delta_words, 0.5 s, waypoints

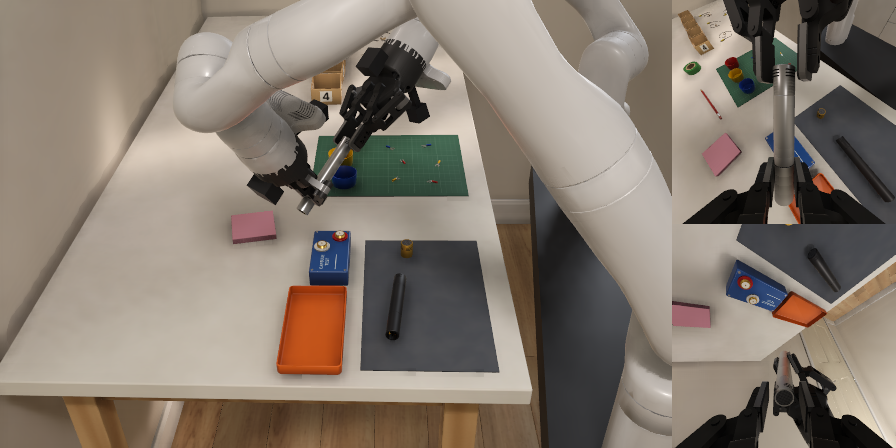R 6 505 948, -56 58 -59, 57 -24 -78, 32. L -61 555 873, 29 80 53, 78 13 -61, 19. Camera 730, -2 58 82, 100 4 0

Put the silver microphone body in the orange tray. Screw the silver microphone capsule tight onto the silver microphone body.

R right 15 up 16 away 16 open 16 L right 0 tipaway 0 close 18
